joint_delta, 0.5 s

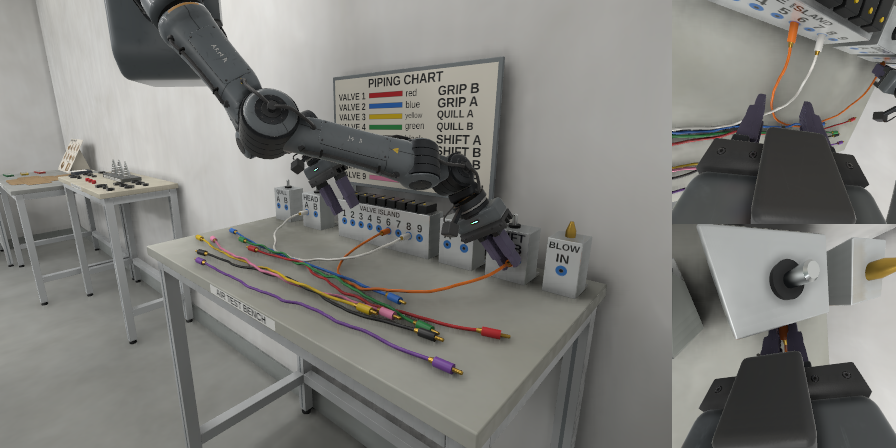R joints 30 25 -22 55 -14 -47 -10, 671 -420 56, 53 -24 -82, 49 -70 52, 14. L joints 21 -2 -70 92 7 -81 103, 385 -177 134, 43 -20 -88, 52 -75 42, 50. Torso joints 605. Base. Camera 217 -1102 344, 15 95 -26, 99 -16 -3

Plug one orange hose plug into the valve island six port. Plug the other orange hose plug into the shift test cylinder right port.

R504488505490500558499487 B500500500
